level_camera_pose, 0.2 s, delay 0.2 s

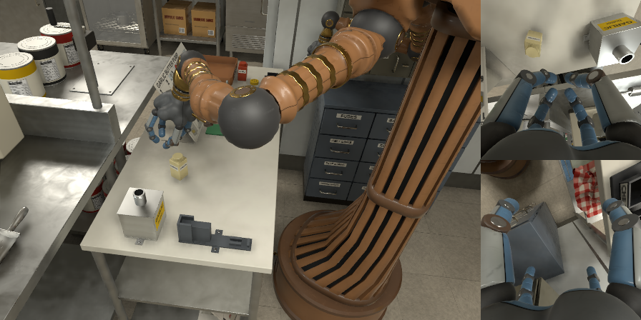R 410 827 1651, -8 100 5, -25 -7 97, 195, tips 0 -110 179, 109 0 179, 0 109 179, -109 0 179. L -220 693 902, -37 93 5, 39 20 -90, 29, tips 0 25 179, 25 0 179, 0 -24 179, -25 0 179. Base. Camera 926, 2 65 76, 100 -4 0
R603707663492600505475493597195t500500500i500500500m500500500r500500500 L445673476463593505539520410029t500500500i500500500m500500500r500500500 B500500500

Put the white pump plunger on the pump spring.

R602707663 L453672500448583518532538413030i501500500
